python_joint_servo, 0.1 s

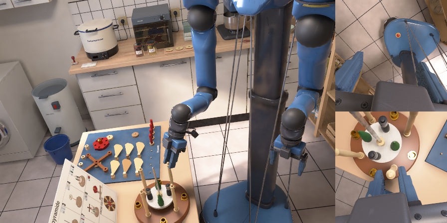R joints -17 -6 120 -12 -93 27, 462 -146 182, 40 -9 -91, -21 -98 0, 26. L joints 8 -34 143 0 -108 -8, 220 235 175, 0 0 -100, 0 -100 0, 94. Torso joints 830. Base. Camera 1005 470 1008, -56 -60 -57, -65 75 -14
right.servo_j([-0.296, -0.101, 2.095, -0.202, -1.615, 0.465])
right.gripper.move(0.026)
left.servo_j([0.143, -0.594, 2.489, 0.002, -1.892, -0.138])
left.gripper.move(0.094)
torso.move(0.830)
base.move(0.000, 0.000, 0.000)

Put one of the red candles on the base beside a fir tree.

right.servo_j([-0.301, -0.101, 2.166, -0.200, -1.693, 0.456])
right.gripper.move(0.032)
